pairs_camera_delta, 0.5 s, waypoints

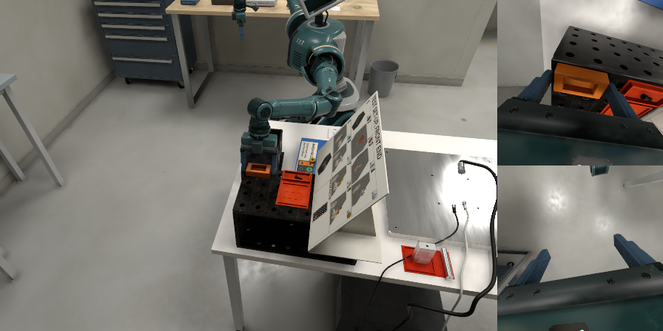R -39 -720 1891, 4 73 68, 8 67 -73, 110. L 34 10 1170, 0 88 47, 98 10 -18, 90. Base. Camera 1022, -4 -73 -68

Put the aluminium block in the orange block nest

R: position x=+0 y=+0 z=+0 | L: position x=+0 y=-24 z=-16 rotation rx=+0.2 ry=-2.1 rz=-1.3 | base forward=+0 left=+0 turn_left=+0.0
